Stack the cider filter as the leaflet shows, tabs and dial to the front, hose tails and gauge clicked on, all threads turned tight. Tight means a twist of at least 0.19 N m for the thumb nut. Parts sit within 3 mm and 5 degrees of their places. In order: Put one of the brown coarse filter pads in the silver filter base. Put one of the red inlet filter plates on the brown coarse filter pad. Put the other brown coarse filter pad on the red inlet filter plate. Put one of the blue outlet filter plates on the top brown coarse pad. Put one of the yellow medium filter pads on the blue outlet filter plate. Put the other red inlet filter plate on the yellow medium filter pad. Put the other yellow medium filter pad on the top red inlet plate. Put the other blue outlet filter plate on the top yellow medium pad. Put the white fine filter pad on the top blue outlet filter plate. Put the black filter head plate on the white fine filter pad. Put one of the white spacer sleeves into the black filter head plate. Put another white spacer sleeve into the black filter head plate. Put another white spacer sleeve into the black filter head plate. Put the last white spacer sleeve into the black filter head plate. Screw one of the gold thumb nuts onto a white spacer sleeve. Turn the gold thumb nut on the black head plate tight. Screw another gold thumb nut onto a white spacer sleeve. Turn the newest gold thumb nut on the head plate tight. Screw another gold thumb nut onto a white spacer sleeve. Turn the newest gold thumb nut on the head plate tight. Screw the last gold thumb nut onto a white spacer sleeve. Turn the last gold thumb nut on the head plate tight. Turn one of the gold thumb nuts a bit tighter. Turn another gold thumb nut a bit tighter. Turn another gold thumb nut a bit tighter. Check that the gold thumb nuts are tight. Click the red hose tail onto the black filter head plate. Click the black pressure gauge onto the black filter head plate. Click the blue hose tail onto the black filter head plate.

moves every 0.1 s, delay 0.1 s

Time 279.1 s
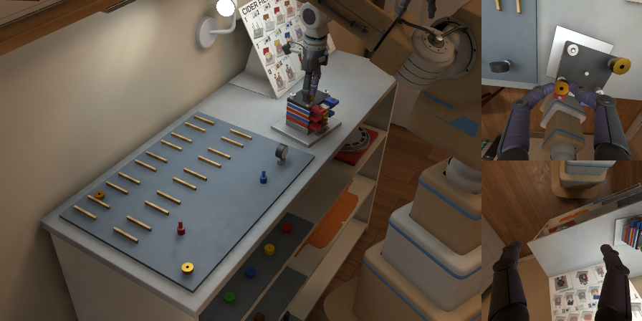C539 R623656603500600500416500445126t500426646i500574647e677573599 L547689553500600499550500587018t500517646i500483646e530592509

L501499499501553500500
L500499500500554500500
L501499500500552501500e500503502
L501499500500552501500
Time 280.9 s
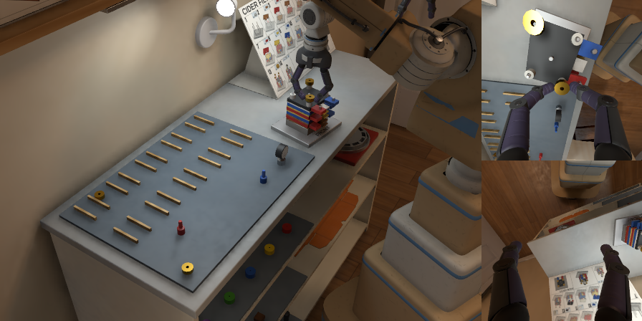C539 R623656603500600500416500445126t500426646i500574647e677573599 L547689553500600500597500476025t500521646i500480646e530592509

L501498499500447500500t500501500i500499500
L501498499500446500500t500501500e498506501
L501499499500446500500t500502500
L501499499500446500500i500499500
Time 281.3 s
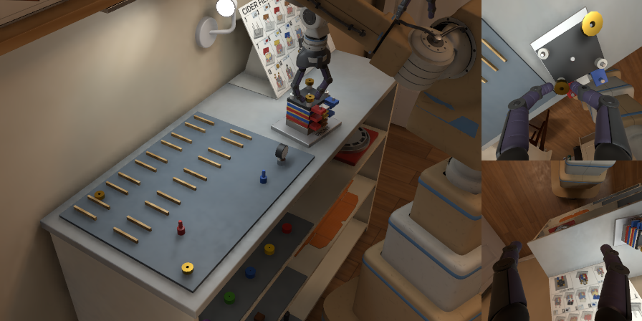C539 R623656603500600500416500445126t500426646i500574647e677573599 L547689553500600500585500553027t500522646i500478646e528594508

L502499499500446500500
L502498499500446500500
L501499499500447500500e499505502
L501499499500445500500
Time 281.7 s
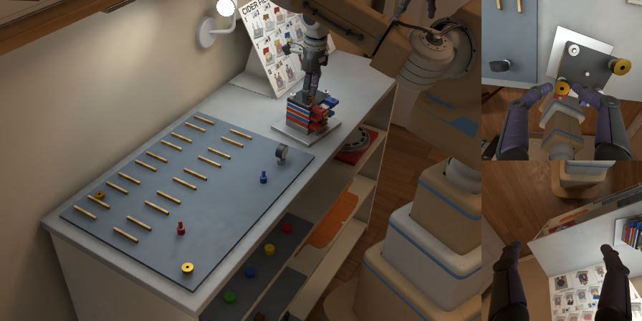C539 R623656603500600500416500445126t500426646i500574647e677573599 L547689553500600500531500595029t500524646i500478646e527597508

L501499499500446500500
L501499499500447500500e501502502
L501498500500446500500e503498503
L502498500500446500500
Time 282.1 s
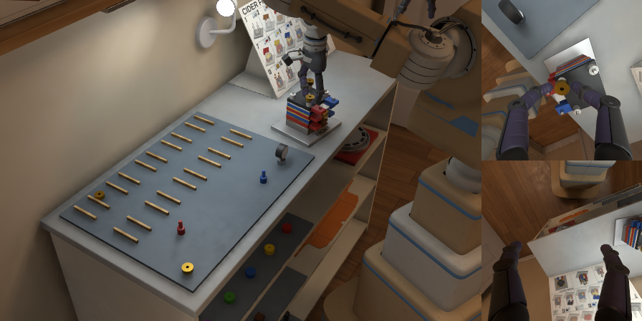C539 R623656603500600500416500445126t500426646i500574647e677573599 L547689553500600500452500588029t500524646i500478646e526599508

L502498499500447500500e502498502
L501499499500446500500
L501499499500445500500
L501499499500446500500e501501502
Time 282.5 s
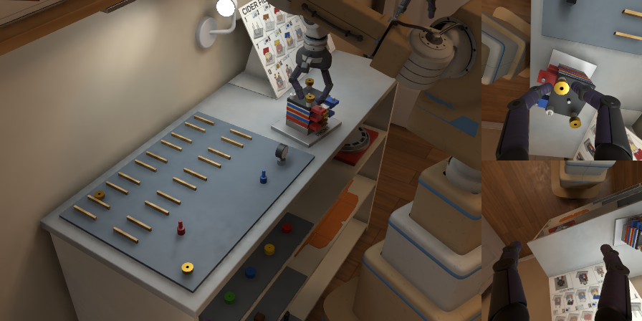C539 R623656603500600500416500445126t500426646i500574647e677573599 L547689553500600500403500526029t500524646i500478646e527598508

L501498500500446500500e503495502
L501498499500447500500
L501499499500445500500e501501502
L501499499500446500500e502498502
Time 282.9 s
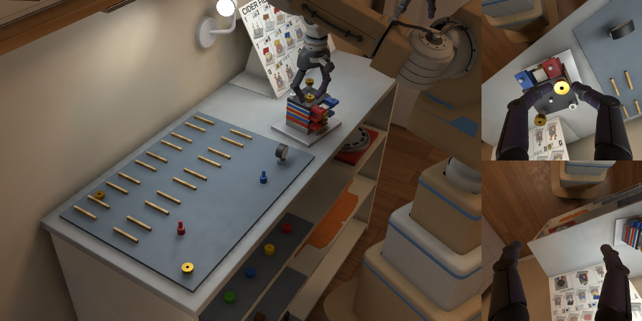C539 R623656603500600500416500445126t500426646i500574647e677573599 L547689553500600500415500448029t500524646i500478646e527598508

L501498499500450500500
L501499499500469500500
L501499499500489500500
hold
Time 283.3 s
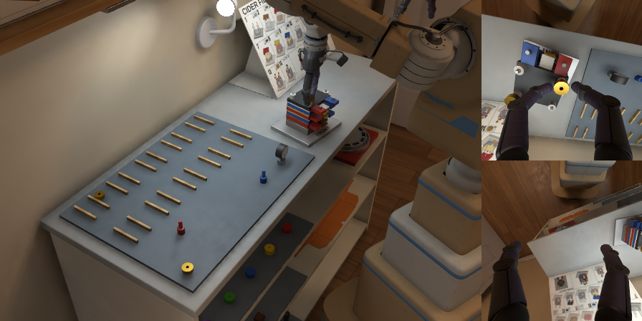C539 R623656603500600500416500445126t500426646i500574647e677573599 L547689553500600500466500406029t500524646i500478646e527599508

Lt500496500i500504500
hold
Lt500496501i500504501
Lt500496500i500504500
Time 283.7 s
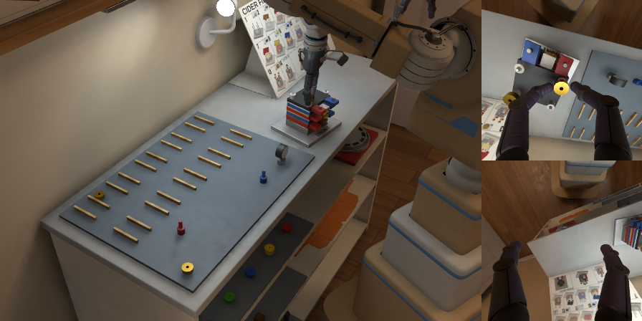C539 R623656603500600500416500445126t500426646i500574647e677573599 L547689553500600500468500405024t500521646i500480646e527599508

Lt500495500i500499500
Lt500498499i500503499
Lt500494498i500510497
Lt500490496i500517494
L501498500500501500500t500488496i500519493
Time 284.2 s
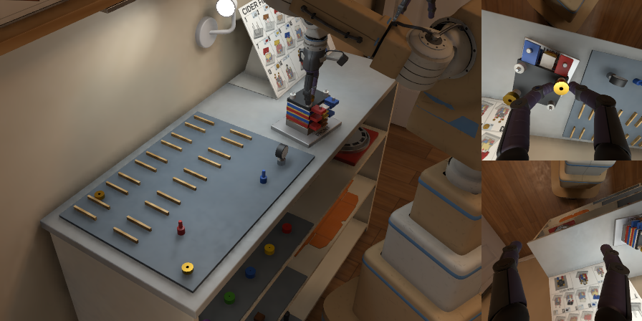C539 R623656603500600500416500445126t500426646i500574647e677573599 L547689553500600500467500405020t500518646i500482646e527599508

L501498499500506500500t500488495
L501498499500514500500
L501498499500529500500
L501498499500543500500e503492501
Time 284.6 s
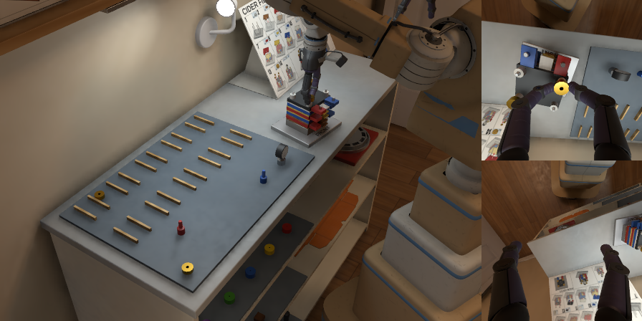C539 R623656603500600500416500445126t500426646i500574647e677573599 L547689553500600500452500412018t500517646i500483646e527599508

L501498499500550500500
L501498500500553500500
L501498500500553500500
L501498499500553500500
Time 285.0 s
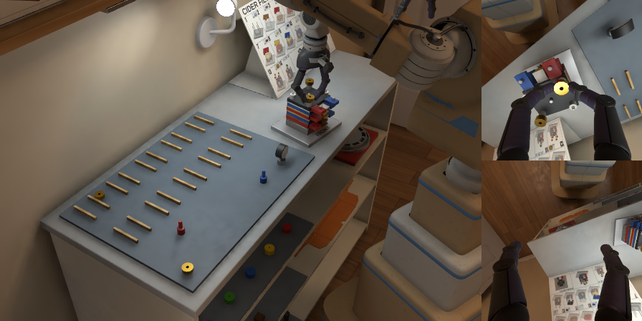C539 R623656603500600500416500445126t500426646i500574647e677573599 L547689553500600500403500477018t500517646i500482646e528595509

L502498499500552500500e505491502
L501498499501552500500
L501498499501552500500
L501498499500552501500
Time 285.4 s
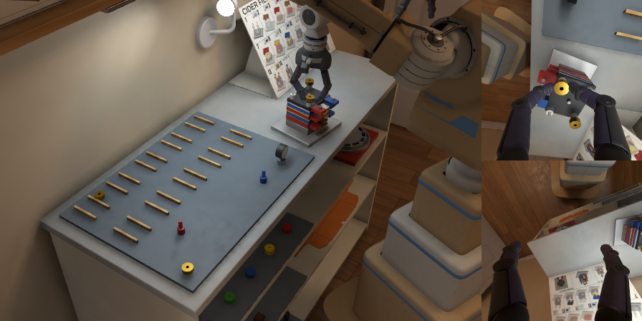C539 R623656603500600500416500445126t500426646i500574647e677573599 L547689553501600500410500544018t500517646i500483646e529593509

L501498499500552501500e502500503
L501498499500551500500
L501498499500551500500
L501498499500552500500e501501502
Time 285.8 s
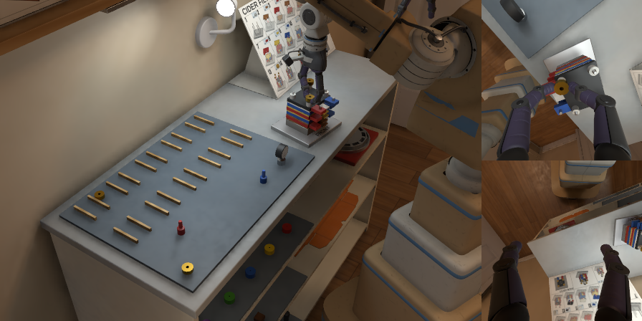C539 R623656603500600500416500445126t500426646i500574647e677573599 L547689553500600500477500597018t500517646i500483646e530591509

L501498499500552500500
L501498499500552500500
L501498499500552501500e500501501
L501498499501553500500
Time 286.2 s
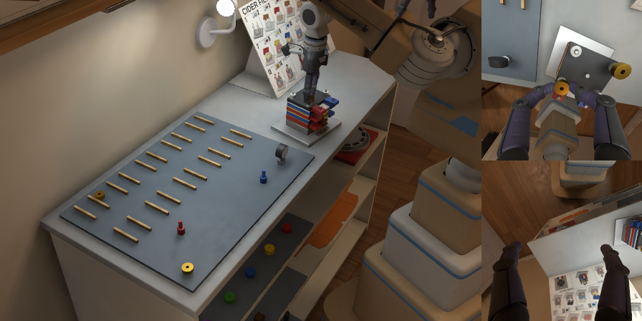C539 R623656603500600500416500445126t500426646i500574647e677573599 L547689553500600499543500590018t500518646i500483646e531591509

L501498499500553500500e499503501
L501498499500552500500
L501498499500552500500
L501498499500553500500
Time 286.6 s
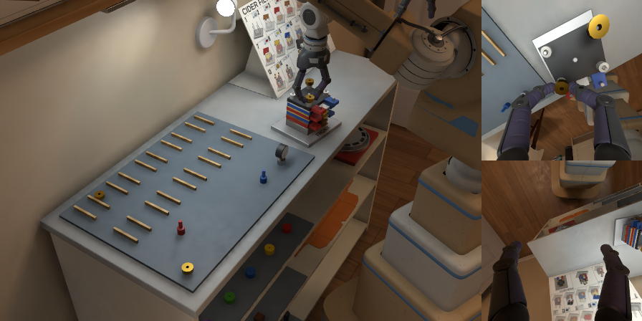C539 R623656603500600500416500445126t500426646i500574647e677573599 L547690553500600500594500534018t500518646i500483646e530591509

L501498499500553500500
L501498499500548500500
L501498499500530500500
hold
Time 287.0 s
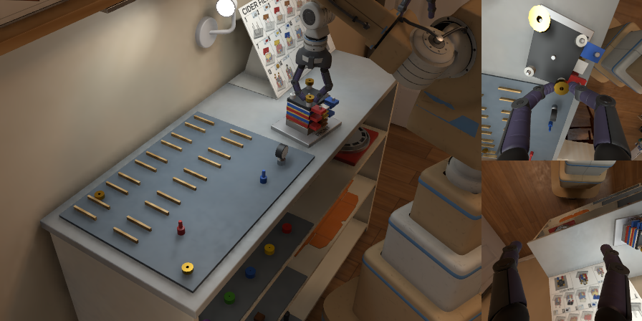C539 R623656603500600500416500445126t500426646i500574647e677573599 L547690553500600500593500462018t500518646i500483646e532589510

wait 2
Lt500494498i500509497
Lt500499500i500501500
L501498499500498500500t500502500i500498500
L501499500500493500500t500504500i500496500
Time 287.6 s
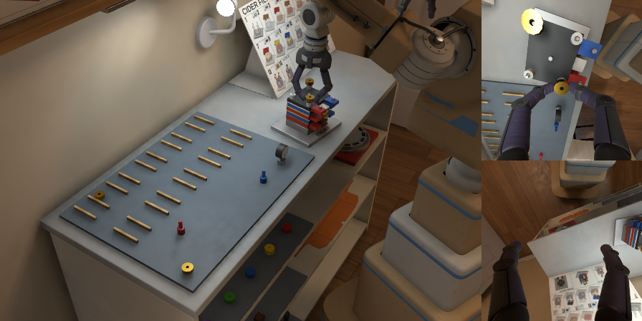C539 R623656603500600500416500445126t500426646i500574647e677573599 L547689553500600500591500459019t500518646i500482646e532589510

L501499500500476500500
L501499499501457500500
L501499499501449500500t500501500i500498500
L501499499500448500500t500501500
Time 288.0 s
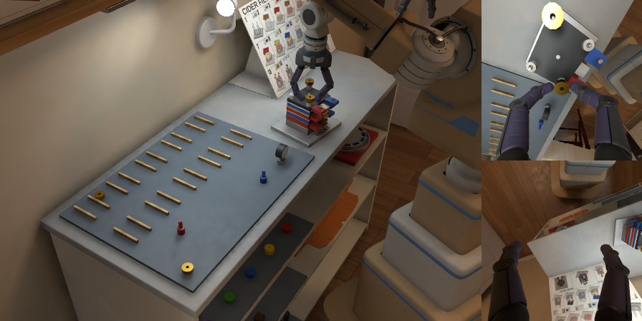C539 R623656603500600500416500445126t500426646i500574647e677573599 L547690553500600500600500504027t500522646i500478647e530591509

L501498499500448500500t500501500
L501498499500447500500
L501499499500447500500e499504501
L501499499499447500500
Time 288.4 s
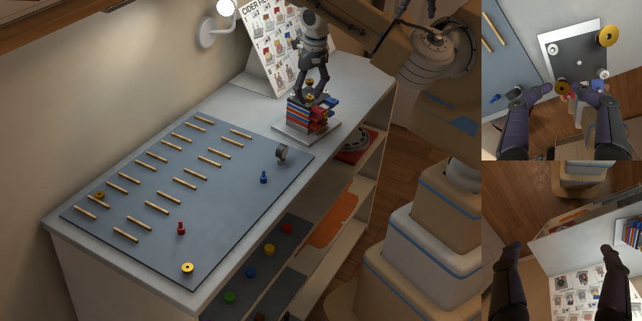C539 R623656603500600500416500445126t500426646i500574647e677573599 L547689553500600500568500574029t500523646i500477647e528594508

L502498500500448500500
L502499500500447500500
L501499499500448500500
L501499499500447500500
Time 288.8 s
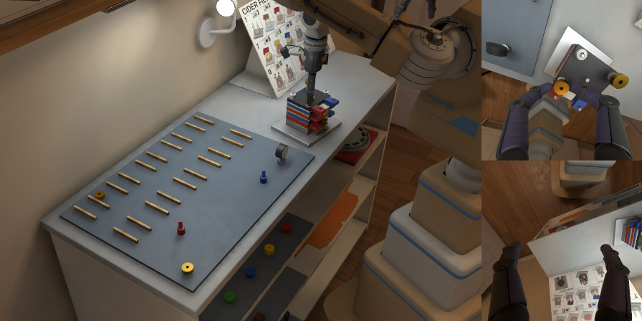C539 R623656603500600500416500445126t500426646i500574647e677573599 L547689553500600500506500600029t500523646i500477647e527596508

L501499499500448500500
L501498499500447500500e502500503
L501498499500447500500e503495502
L502498499500446500500
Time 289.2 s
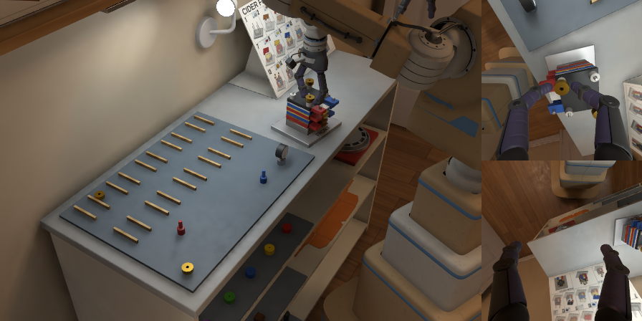C539 R623656603500600500416500445126t500426646i500574647e677573599 L547689553500600500426500567029t500523646i500477647e527598508

L502499499500448500500e500504502
L501499499500448500500e502498502
L501499500500448500500
L501498500500447500500
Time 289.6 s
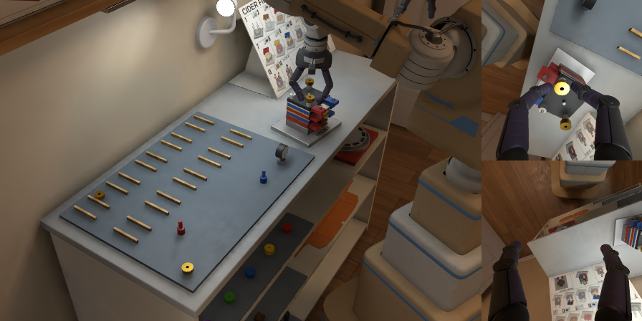C539 R623656603500600500416500445126t500426646i500574647e677573599 L547690553500600500400500504029t500523646i500477647e527598508

L501499499500446500500e501500502
L501499499500447500500
L501498499500448500500e500502501
L501498499500450500500e502496501
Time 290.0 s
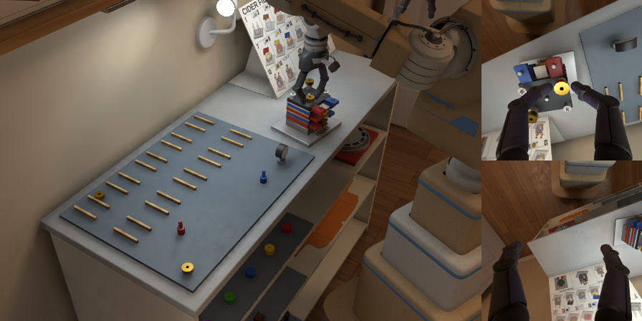C539 R623656603500600500416500445126t500426646i500574647e677573599 L547690553499600500427500432029t500523646i500477647e527599509

L501499499500470500500
L501498499500490500500
hold
Lt500495500i500505500
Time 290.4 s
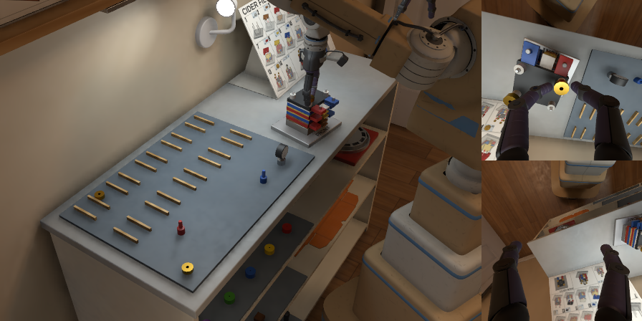C539 R623656603500600500416500445126t500426646i500574647e677573599 L547689553500600500466499406029t500523646i500477647e527598509

hold
Lt500495500i500505500
Lt500495500i500502500
Lt500496499i500506498
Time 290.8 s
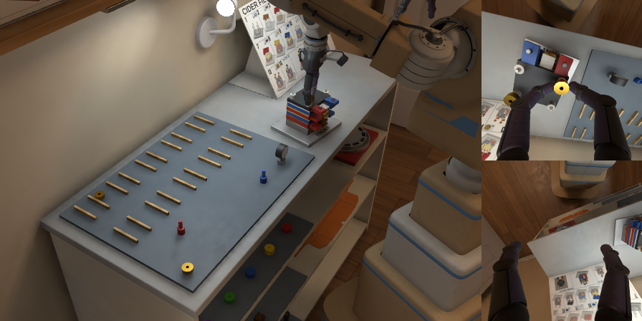C539 R623656603500600500416500445126t500426646i500574647e677573599 L547689553500600500466500406021t500518647i500481647e527598509

Lt500492497i500513495
Lt500489495i500519493
L501499500500505500500t500489495i500518493
L501499500500514500500t500488495i500518493
L501498499500529500500
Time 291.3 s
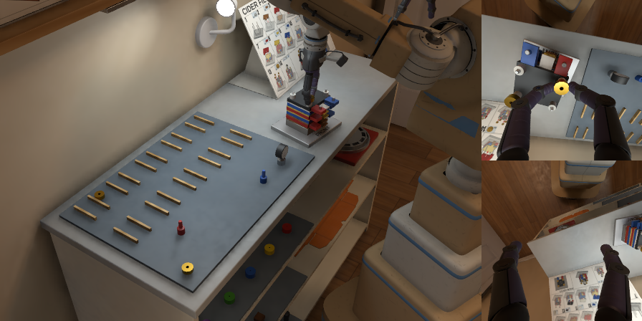C539 R623656603500600500416500445126t500426646i500574647e677573599 L547690553500600500461500408018t500517646i500483646e527598509

L501498499500544500500e504493502
L501499499500550500500
L501498499500552500500
L501498499500553500500e504493502
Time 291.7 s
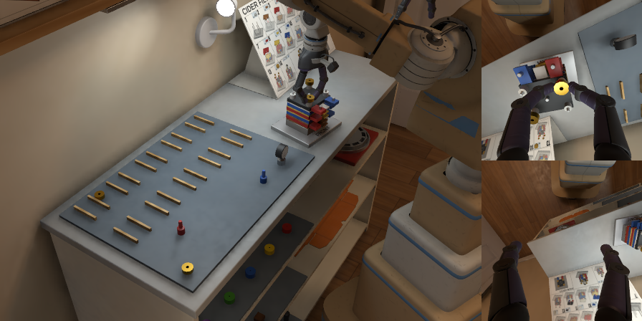C539 R623656603500600500416500445126t500426646i500574647e677573599 L547690553500600500413500451018t500517646i500483646e528595509

L501498499500552500500
L502498499500551500500
L501498499500552500500
L501498499500552500500
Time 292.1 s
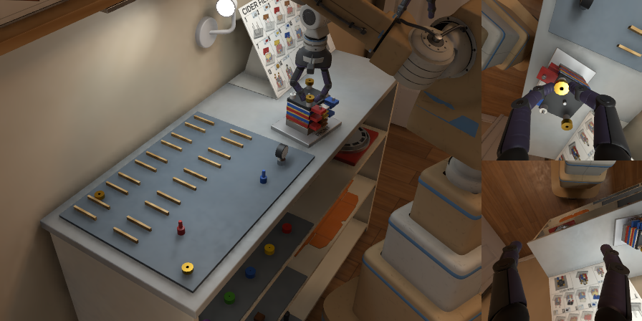C539 R623656603500600500416500445126t500426646i500574647e677573599 L547690553500600500404500527018t500517646i500483646e529593509

L501498499500552500500
L501498499501552500500
L501498499501553500500e499504501
L501498499500552501500
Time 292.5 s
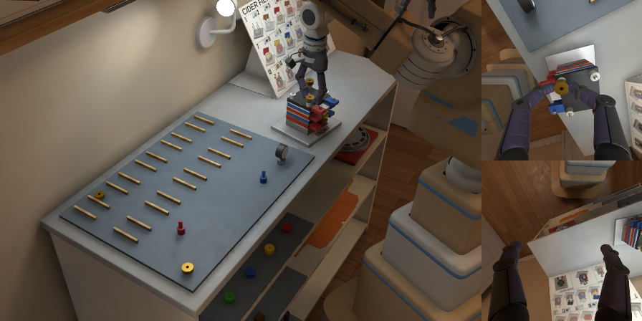C539 R623656603500600500416500445126t500426646i500574647e677573599 L547690553500600500451500587018t500517646i500483646e530591509

L501498499500552501500
L501498499500552500500e499504501
L501498499500553500500
L501498499500553500500
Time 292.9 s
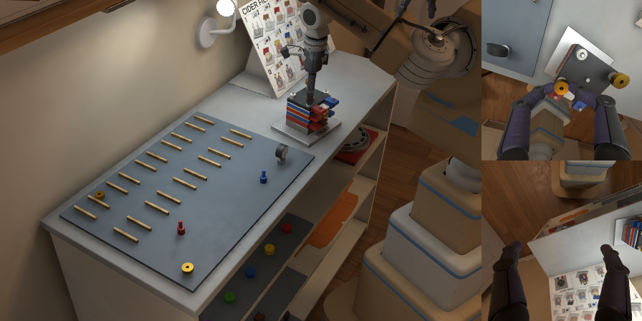C539 R623656603500600500416500445126t500426646i500574647e677573599 L547690553500600500526500596018t500517646i500483646e530592509

L501498499500552500500e500502501
L501498499500551500500
L501498499500552500500e500502501
L501498499500553500500
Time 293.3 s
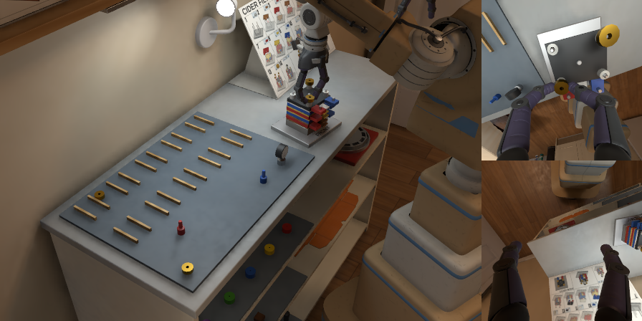C539 R623656603500600500416500445126t500426646i500574647e677573599 L547690553500600500587500550018t500517646i500483646e530592509

L501498499500552500500
L501498499500551500500
L501498499500547500500
L501498499500531500500
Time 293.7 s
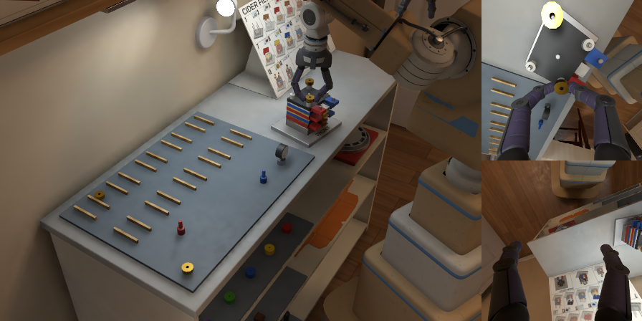C539 R623656603500600500416500445126t500426646i500574647e677573599 L547690553500600500597500475018t500517646i500483646e531590509

hold
hold
hold
L501498499500501500500t500494498i500509497
Lt500499500i500501500
